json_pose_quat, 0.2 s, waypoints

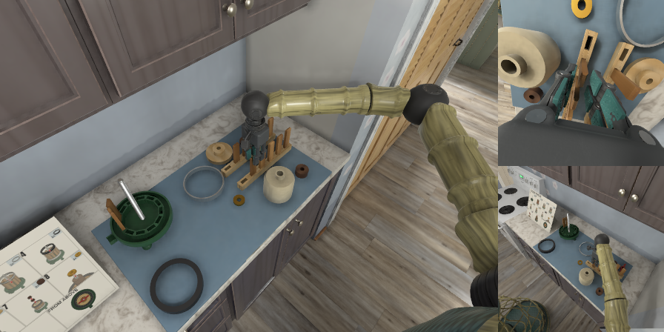R 775 -326 142, -1 -1 -100, 100 -2 -1, 26. Base. Camera 336 187 923, 42 -46 -78, -74 -68 0
{"arm": {"position": [0.775, -0.326, 0.142], "rotation": [0.002, 0.715, 0.699, -0.006], "gripper": 0.026}, "base": [0.000, 0.000, 0.000]}

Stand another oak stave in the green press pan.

{"arm": {"position": [0.776, -0.326, 0.142], "gripper": 0.000}}
